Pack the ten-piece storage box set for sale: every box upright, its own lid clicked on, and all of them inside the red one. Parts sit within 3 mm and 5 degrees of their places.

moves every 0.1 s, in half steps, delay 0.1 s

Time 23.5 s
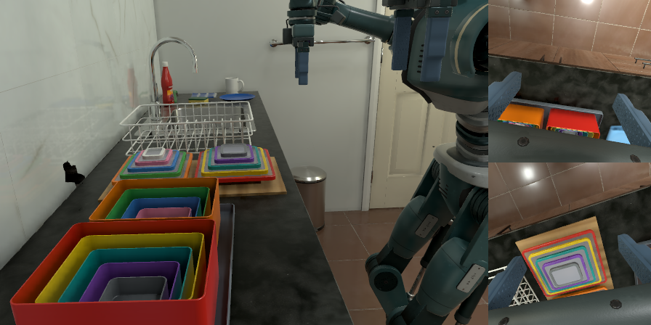C519 R531537503501600500495500400110e553492575 L553520393501600500494500400110e624482377

hold
R500506500 L500506500
R500520500e500518500 L500520500e500520500
R500536500e500536500 L500536500e500536500
R500542500e500542500 L500542500e500542500
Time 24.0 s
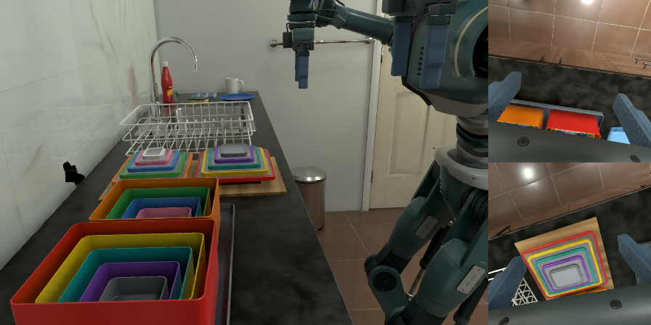C519 R531540503501600500495500400110e553494575 L553523393501600500494500400110e624483377

R500538500e500540500 L500538500e500538500
R500528500e500532498 L500528500e500530502
hold
hold
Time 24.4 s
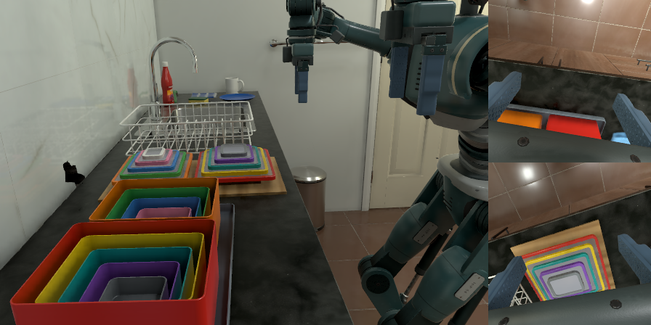C519 R531547503501600500494500400110e553503575 L553530393501600500494500400110e624492377

hold
hold
hold
hold
B501502500
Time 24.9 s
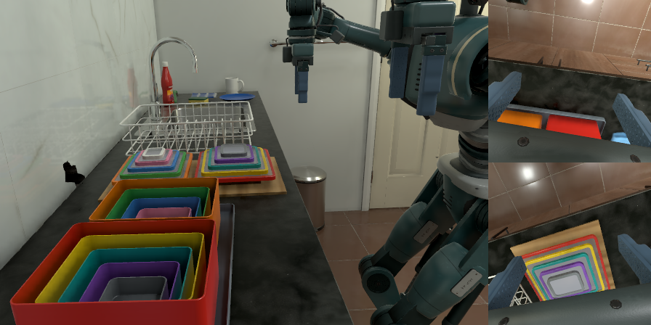C519 R531547503501600500495500400110e553503575 L553530393501600500494500400110e624492377

B503506501
B506511502
B508514502
B510518502
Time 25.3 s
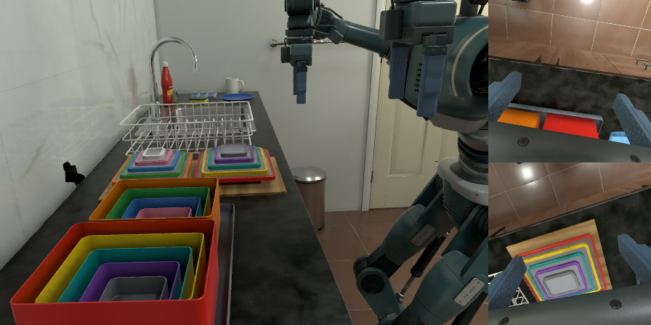C519 R529547500501600500495500400110e551503572 L552530390501600500495500400110e623492375

B512521503
B514525504
B516528504
B517530504
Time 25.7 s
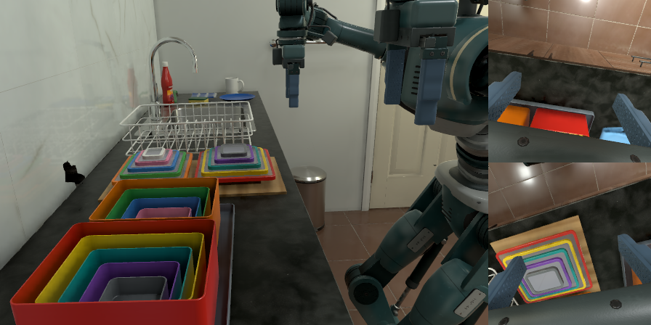C519 R523547489501600500496500400110e545503563 L547530379501600500496500400110e619492366

B518532504
B519534505
B520536505
B520536505
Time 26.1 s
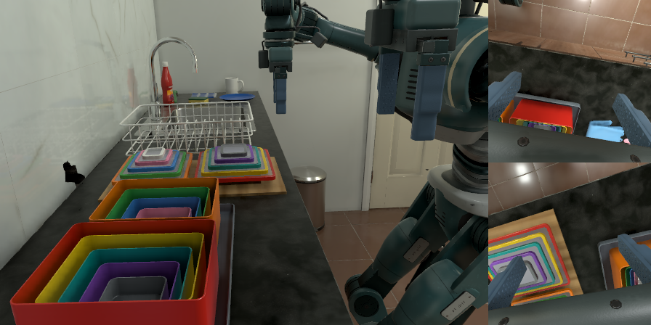C519 R514547473501600500497500400110e535503547 L539530364501600500497500400110e612492352

B520537506
B521537506
B521537505
B521537505
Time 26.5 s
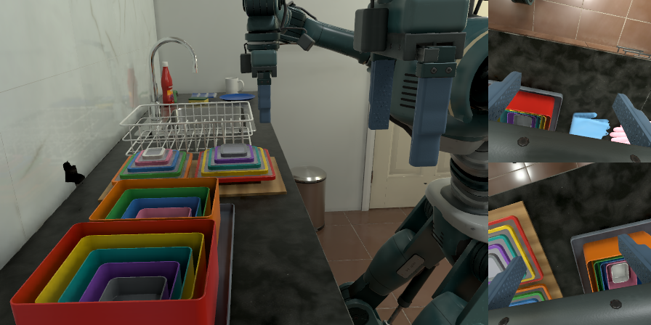C519 R505547455501600500499500400110e524503530 L532530346501600500499500400110e604492336

B520535505
B519534505
B518532505
B516530504
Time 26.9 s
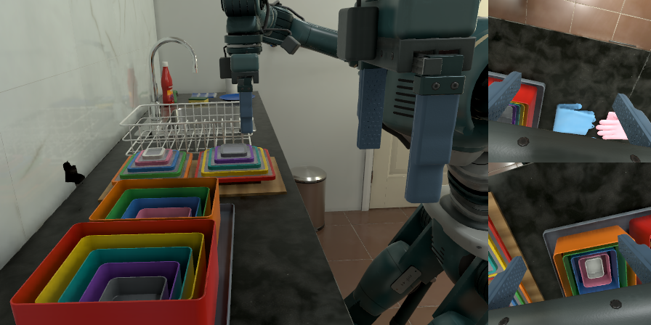C519 R496547438501600500501500400110e514503513 L524530330501600500500500400110e597492320

B515527504
B514524503
B512521503
B509517503
